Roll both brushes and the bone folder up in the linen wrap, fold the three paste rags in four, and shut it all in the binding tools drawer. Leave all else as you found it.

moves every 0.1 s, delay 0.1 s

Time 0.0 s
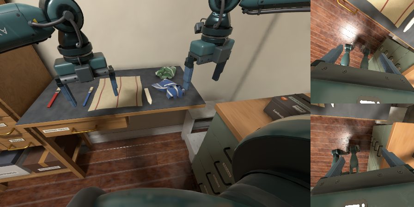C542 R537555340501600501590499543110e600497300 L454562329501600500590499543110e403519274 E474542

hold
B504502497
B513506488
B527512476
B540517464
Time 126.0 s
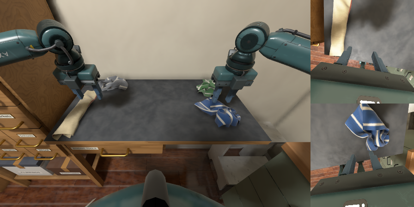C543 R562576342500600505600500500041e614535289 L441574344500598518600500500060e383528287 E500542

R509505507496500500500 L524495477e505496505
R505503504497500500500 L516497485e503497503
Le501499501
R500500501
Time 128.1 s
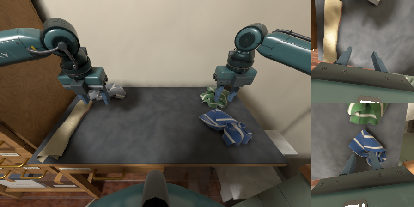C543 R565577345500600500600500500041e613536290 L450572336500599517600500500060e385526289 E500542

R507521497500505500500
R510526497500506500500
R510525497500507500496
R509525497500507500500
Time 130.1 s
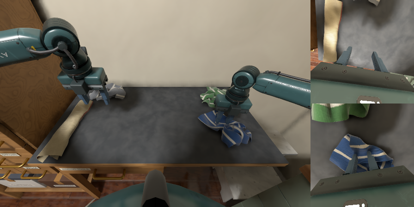C543 R572605341500600500598500481029e619546283 L450572336500599517600500500060e385526289 E500542

R500503500500500500509
hold
hold
hold
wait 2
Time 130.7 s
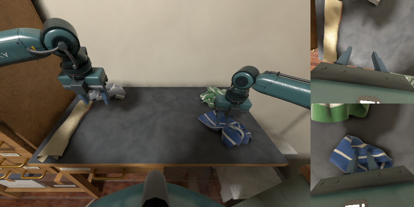C543 R572605341500600500598500481026e619546283 L450572336500599517600500500060e385526289 E500542

hold
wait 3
R500501500
R500499500e499496502
hold
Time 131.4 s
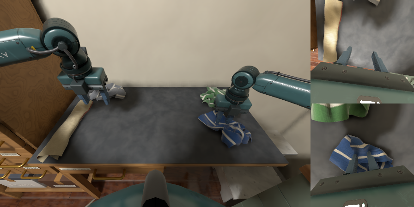C543 R572605341500600500598500481028e619546283 L450572336500599517600500500060e385526289 E500542

hold
hold
hold
R500500500500500500497
hold
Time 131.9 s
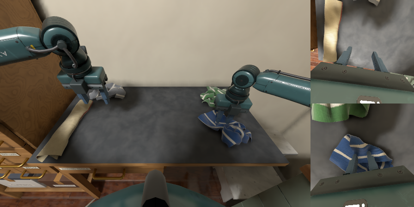C543 R572604341500600500598500481028e619545283 L450572336500599517600500500060e385526289 E500542

hold
R500500501500500500497
hold
R500500500500500500497
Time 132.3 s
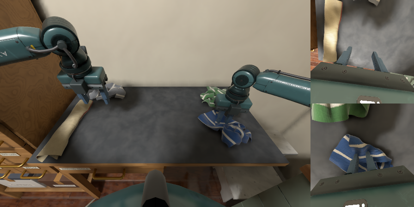C543 R572604341500600500598500481022e619545283 L450572336500599517600500500060e385526289 E500542

hold
R500500500500500500497
hold
R500500500500500500497
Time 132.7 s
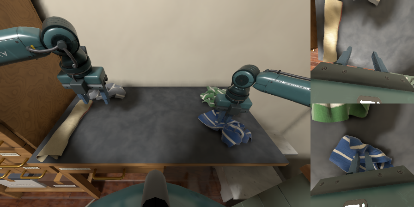C543 R572604341500600500598500481016e619545283 L450572336500599517600500500060e385526289 E500542

hold
R500501500500500500497
hold
R500501500500500500497
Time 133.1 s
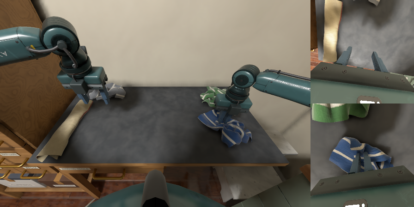C543 R572604341500600500598500481011e619545283 L450572336500599517600500500060e385526289 E500542

hold
R500500500500500500497
hold
hold
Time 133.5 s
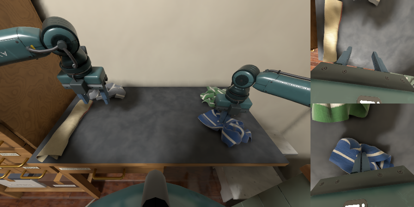C543 R572604341500600500598500481002e619545283 L450572336500599517600500500060e385526289 E500542

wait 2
R500495500500500500497
R500490501
R499486501
R499486501500500500504
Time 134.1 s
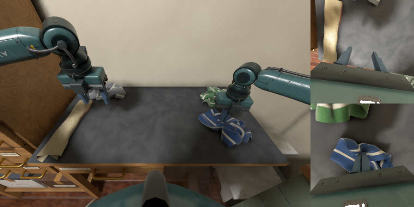C543 R572602341500600500598500481002e619544283 L450572336500599517600500500060e385526289 E500542

R499486500
R500486500
R500486501
R499487501
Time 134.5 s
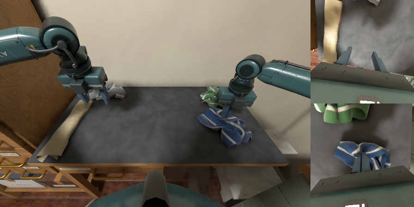C543 R572596341500600500598500481002e619542283 L450572336500599517600500500060e385526289 E500542

hold
R500497500
hold
hold
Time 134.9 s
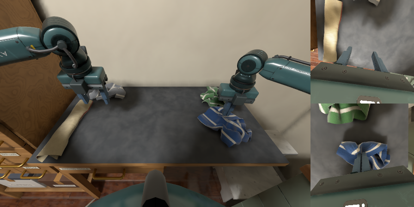C543 R571593341500600500598500481002e619541284 L450572336500599517600500500060e385526289 E500542

hold
R498490501502499500500
R497480501504497500500
R496474501505496499500
R496475501504496499500
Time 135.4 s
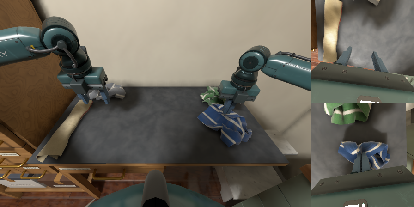C543 R571589341500600503598500483002e619540283 L450572336500599517600500500060e385526289 E500542

R496475501504497499500
R496475501505497500500
R496474501505496500500e501488498
R496474501505496499500
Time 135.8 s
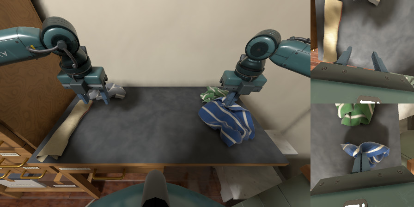C543 R569578342501600510599500488002e619537283 L450572336500599517600500500060e385526289 E500542

R492472501506496499500
R488471502508496500500
R487470502509495500500
R487469502510495500500
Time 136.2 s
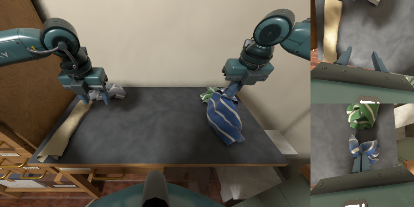C543 R566567342501598519600500493002e619533283 L450572336500599517600500500060e385526289 E500542

R487469502510495500500
R487469503510495501500
R487469503509495500500
R486469502509495500500
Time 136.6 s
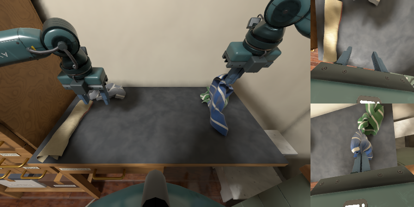C543 R561554343499594533600501501002e618529284 L450572336500599517600500500060e385526289 E500542

R486469502510495500500e496486501
R486469502510495501500
R484473502509495501500
R480476503508495501500
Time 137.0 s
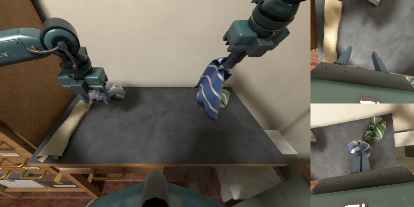C543 R555541344496589546600500508002e616524285 L450572336500599517600500500060e385526289 E500542

R478477503508495501500
R478477503508496502500
R479478503508496502500
R479478503508495502500
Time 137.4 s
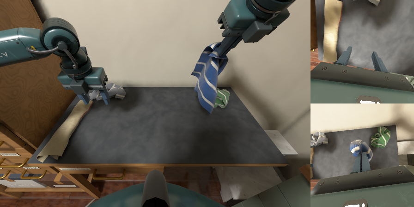C543 R546531345492583555599500515002e612520288 L450572336500599517600500500060e385526289 E500542

R478477502508495502500
R478477502508495502500
R479477502509495501500
R480479502508495501500
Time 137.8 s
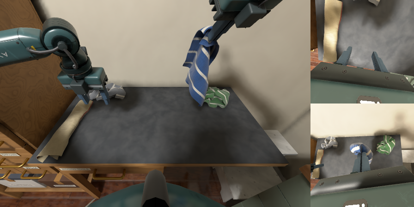C543 R537522346486576564598501521002e608516291 L450572336500599517600500500060e385526289 E500542

R487487501505497501500
R495495501
hold
hold
